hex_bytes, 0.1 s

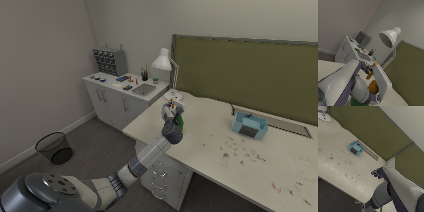R 507 251 71, 0 100 0, 52 0 85, 96, tips 15 -12 123, 21 106 124, 4 106 125, -13 107 122, -28 104 102. L 99 413 573, 60 26 75, 75 12 -64, 71, tips 15 -3 124, 24 -90 126, 6 -90 125, -10 -41 66, -21 -39 59. Base. Head 31 35. Camera 1338, 0 57 82, 100 0 0

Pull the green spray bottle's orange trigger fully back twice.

800800800800800800000800800800800800800800800800800800800800800800800800800800800800416800800800800800800800800800800800800800800800800800800800800
